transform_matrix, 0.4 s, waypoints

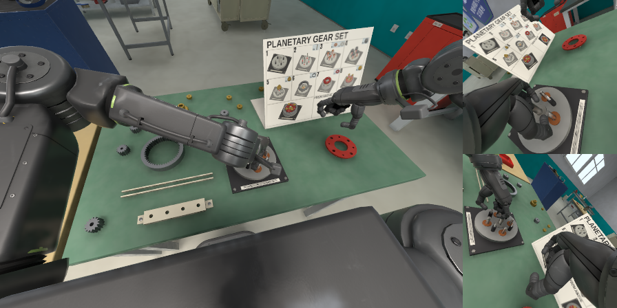R 353 -343 180, 1 0 -100, 82 58 0, 26, tips 14 13 90, 13 66 92, 5 37 62, -8 34 55, -18 33 49. L 332 -149 86, -8 -11 -99, -77 64 0, 17, tips 14 -19 90, 14 -60 92, 5 -37 62, -8 -34 57, -18 -33 49. Base. Head -13 57. Camera 121 -18 480, 53 -12 -84, -22 -98 0
right matrix: -0.577 0.817 0.005 0.353 0.817 0.577 -0.002 -0.343 -0.005 0.003 -1.000 0.180; gripper: 0.026; thumb: 0.014 0.013 0.090; index: 0.013 0.066 0.092; middle: 0.005 0.037 0.062; ring: -0.008 0.034 0.055; little: -0.018 0.033 0.049
left matrix: -0.634 -0.769 -0.084 0.332 -0.761 0.640 -0.107 -0.149 0.136 -0.004 -0.991 0.086; gripper: 0.017; thumb: 0.014 -0.019 0.090; index: 0.014 -0.060 0.092; middle: 0.005 -0.037 0.062; ring: -0.008 -0.034 0.057; little: -0.018 -0.033 0.049
base: 0.000 0.000 0.000
head: -0.218 0.993

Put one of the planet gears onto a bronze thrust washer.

right matrix: -0.577 0.817 0.006 0.353 0.817 0.577 -0.004 -0.343 -0.007 0.003 -1.000 0.180; thumb: 0.014 0.012 0.091; middle: 0.005 0.037 0.061; ring: -0.009 0.034 0.054
left matrix: -0.635 -0.768 -0.081 0.330 -0.761 0.641 -0.101 -0.149 0.130 -0.002 -0.992 0.106; index: 0.014 -0.059 0.092; ring: -0.008 -0.034 0.056
base: 0.001 0.001 0.001
head: -0.215 0.992
